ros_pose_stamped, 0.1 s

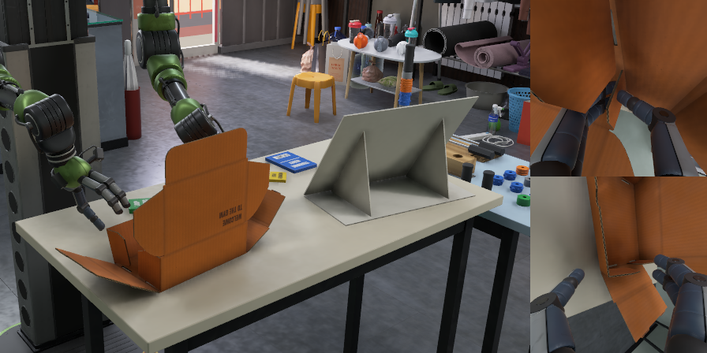R 457 -124 904, 59 37 -71, 75 6 66, 97, tips 0 -58 145, 12 56 146, -12 56 147. L 554 121 843, 55 -29 -78, 11 96 -27, 0, tips 0 5 143, 12 -8 147, -12 -8 147. Base. Camera 1690 -741 1555, -71 60 -38, 63 77 3
right_pose: {position: {x: 0.4566, y: -0.1243, z: 0.9044}, orientation: {x: 0.582, y: 0.719, z: 0.359, w: 0.123}}
right_gripper: {position: 0.0970}
right_thumb: {thumb_x: 0.0000, thumb_y: -0.0581, thumb_z: 0.1454}
right_index: {index_x: 0.0115, index_y: 0.0563, index_z: 0.1465}
right_middle: {middle_x: -0.0115, middle_y: 0.0558, middle_z: 0.1467}
left_pose: {position: {x: 0.5545, y: 0.1206, z: 0.8428}, orientation: {x: 0.015, y: 0.944, z: -0.147, w: 0.295}}
left_gripper: {position: 0.0000}
left_thumb: {thumb_x: 0.0000, thumb_y: 0.0050, thumb_z: 0.1425}
left_index: {index_x: 0.0115, index_y: -0.0078, index_z: 0.1475}
left_middle: {middle_x: -0.0115, middle_y: -0.0082, middle_z: 0.1468}
base: {forward: 0.0000, left: 0.0000, turn_left: 0.000}

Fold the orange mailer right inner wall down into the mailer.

right_pose: {position: {x: 0.4930, y: -0.1889, z: 0.9008}, orientation: {x: 0.503, y: 0.802, z: 0.305, w: 0.107}}
right_gripper: {position: 0.0964}
right_thumb: {thumb_x: 0.0000, thumb_y: -0.0579, thumb_z: 0.1457}
right_index: {index_x: 0.0115, index_y: 0.0558, index_z: 0.1465}
right_middle: {middle_x: -0.0115, middle_y: 0.0561, middle_z: 0.1467}
left_pose: {position: {x: 0.5544, y: 0.1202, z: 0.8401}, orientation: {x: 0.014, y: 0.945, z: -0.147, w: 0.292}}
left_thumb: {thumb_x: 0.0000, thumb_y: -0.0090, thumb_z: 0.1366}
left_index: {index_x: 0.0115, index_y: 0.0170, index_z: 0.1326}
left_middle: {middle_x: -0.0115, middle_y: 0.0136, middle_z: 0.1349}
